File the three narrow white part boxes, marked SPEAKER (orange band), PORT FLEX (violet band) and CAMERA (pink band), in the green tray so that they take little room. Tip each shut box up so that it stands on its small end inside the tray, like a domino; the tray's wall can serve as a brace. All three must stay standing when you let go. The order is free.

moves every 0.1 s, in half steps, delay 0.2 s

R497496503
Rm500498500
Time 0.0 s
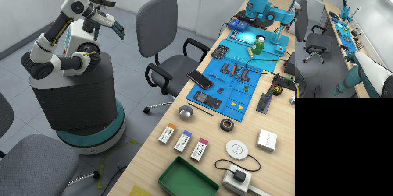C549 R458646472500600500597500523096t515488623i521606624m504606625r487607622l472604602e388650430

Ri498500500m500481499r500489501l500498501
R498498500i496500500m500456485r500458494l502476507
Ri495500500m502446462r502437467l506446496
Rm502461457r503452448l507440467
Ri498500500m502484471l505464455
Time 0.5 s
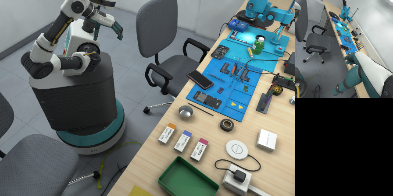C549 R458646472500600500597500523091t515488623i519605624m504582622r487588622l472596606e388650430

Rl501491467
Rm500499494l500501486
Rt500501500i500499500m500500495r500500495l500501495
R503500497498506500500t500512501i500489501l500501497
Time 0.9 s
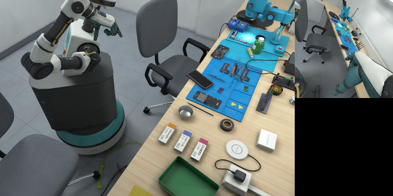C549 R458646472500600500597500523071t515488623i515605624m506543579r490540571l479538565e388651430

R512506489495514503500t500515501i500487501
R525516476491522504500t500514501i500485501
R540528462489526505500t500513500i500488500
R556540448487528505500t500507500i500493500
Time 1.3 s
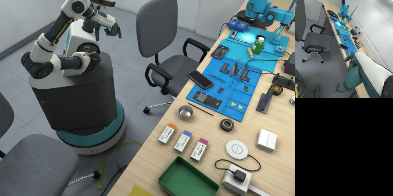C549 R459647471499600499598501519056t515498624i515595625m506543574r490540566l478539560e388650430

R569548437485530506500t501518499i501482499m500500497r500501498l501500498
R574552429483530506500t500506500i500494500m500501500r500501500l501500500
R576554429483530506500t499498500i499503500m500500501r500500501
R576554429482528504500t499493500l500500501
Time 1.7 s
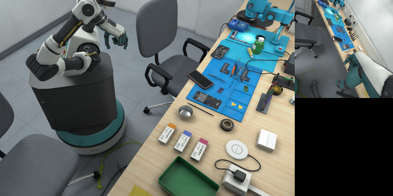C549 R469655461494599491600506500034t515513624i516580625m506543573r490540565l479539559e396650426

R576556429481526505500
R575556427478524503500i500501500
R575558427478524503500
R575558427478522503500
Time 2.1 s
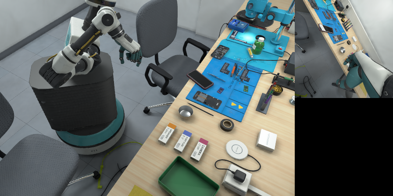C549 R484666446488598482598509480036t515512624i515582625m506543574r490540566l479539560e410654420

R576560429478520503500
R578562429476520503500
R577564427476518503500
R577566427476516503500
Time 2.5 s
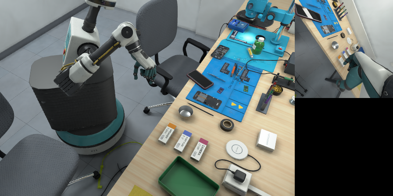C549 R499678431481594472593508465037t515511624i515582625m506543574r490540566l479539560e424661415

R576566429476514503500
R574568429476514503500
R570568432476512503500
R564568440482508502500
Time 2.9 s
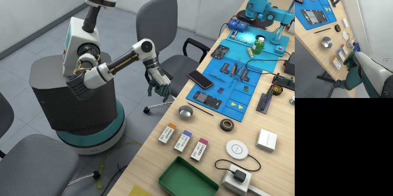C549 R515692417474588461588505453037t515511624i515582625m506543574r490540566l479539560e434664415

R556564448488504501500
R540554460
R525542474
R513530487
